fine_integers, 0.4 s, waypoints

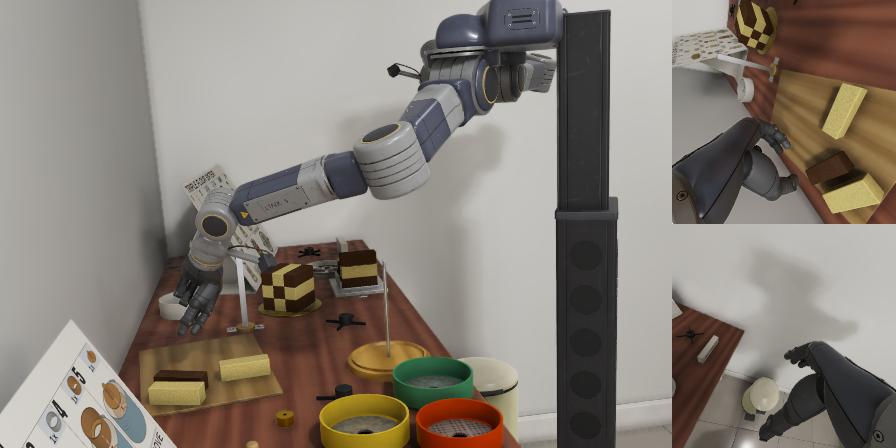R 319 -404 347, 12 5 -99, 29 -96 -2, 96, tips 15 -12 123, 21 106 124, 4 106 125, -13 107 122, -28 104 102. L 529 464 106, 40 37 -84, -32 91 25, 38, tips 15 -20 124, 24 -73 125, 7 -73 125, -10 -40 66, -22 -39 60. Base. Camera -161 1474 515, 36 -91 -20, -93 -35 -7
31887,-40408,34659,-30688,-4520,-1921,9600,1493,-1205,12306,2112,10565,12424,394,10632,12532,-1255,10668,12163,-2815,10436,10223,52936,46358,10610,-3534,26126,4460,3782,1482,-2031,12443,2410,-7314,12515,660,-7312,12496,-1013,-4037,6611,-2153,-3910,5953,0,0,0

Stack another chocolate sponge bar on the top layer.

31899,-40427,34648,-30694,-4519,-1918,9600,1492,-1200,12307,2113,10562,12425,393,10631,12533,-1256,10666,12164,-2816,10434,10224,52625,50186,7690,-2937,26129,4429,3750,1474,-2077,12444,2412,-7270,12516,662,-7307,12500,-1016,-4041,6629,-2084,-3911,5878,-11,6,2
